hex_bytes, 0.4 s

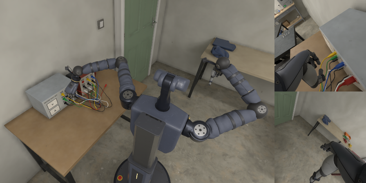R 568 710 929, 0 100 0, 49 0 87, 96, tips 15 -12 123, 21 106 124, 4 106 125, -13 107 122, -28 104 102. L -442 941 944, -3 97 24, 53 -19 82, 6, tips 18 -32 106, 18 -62 107, 7 -43 74, -10 -40 66, -22 -39 59. Base. Camera 1107, 4 68 73, 100 -7 0

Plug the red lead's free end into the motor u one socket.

8008008008008008000008008008008008008008008008008008008008008008006CAC6E8927F0802B1FEF7800800800800800800800800800800800800800800800800800800
